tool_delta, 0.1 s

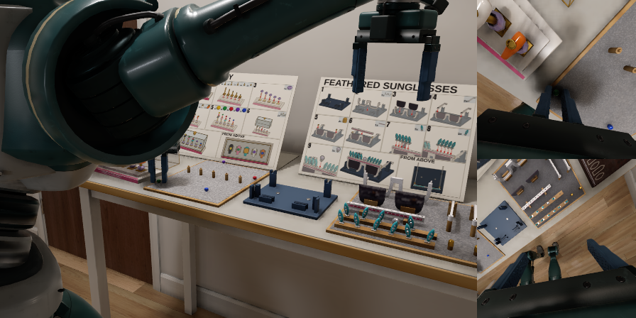R 248 80 680, 0 100 0, 61 0 -79, 110. L -207 354 1019, 0 100 0, 100 0 -3, 19. Base. Camera 376, 0 28 96, 100 -1 0

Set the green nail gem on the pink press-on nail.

R500500500 L500500500500500500481 B500500500
